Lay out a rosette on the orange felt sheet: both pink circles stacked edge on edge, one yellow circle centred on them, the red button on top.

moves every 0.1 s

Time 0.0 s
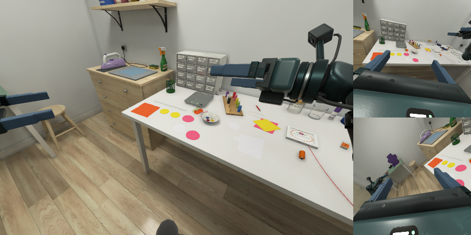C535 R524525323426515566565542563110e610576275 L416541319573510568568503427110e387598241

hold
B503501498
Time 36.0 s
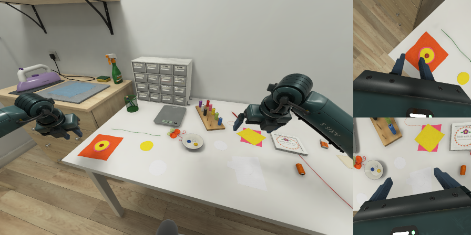C535 R566581341505591542599500489110e615566274 L386597348485591539593500536036e369556256

L482487486499490500500
L491494493
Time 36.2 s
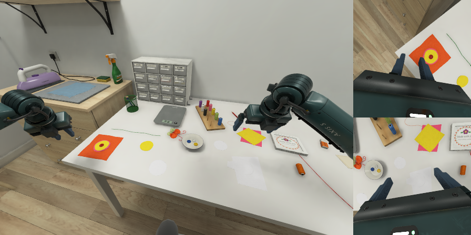C535 R566581341505591542599500489110e615566274 L381594345482591537590500544036e368554254

hold
hold
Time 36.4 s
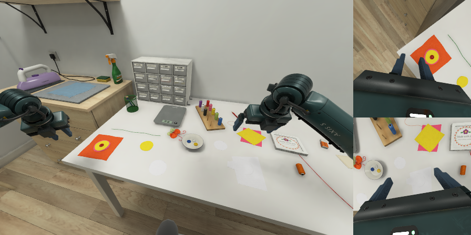C535 R566581341505591542599500489110e615566274 L381593344482591537590500544036e368554253

hold
hold
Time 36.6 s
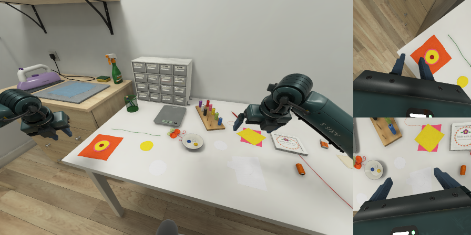C535 R566581341505591542599500489110e615566274 L381594344482591537590500544036e368554253

hold
hold
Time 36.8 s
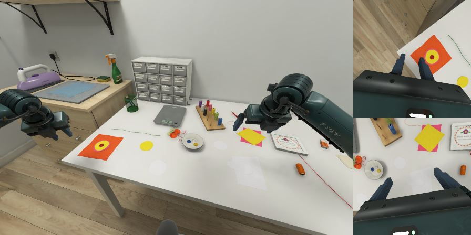C535 R566581341505591542599500489110e615566274 L381594344482591537590500544036e368554253

hold
hold
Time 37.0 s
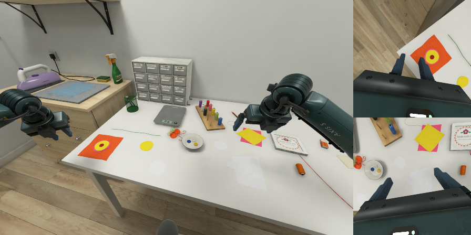C535 R566581341505591542599500489110e615566274 L381594344482591537590500544036e368554253

done
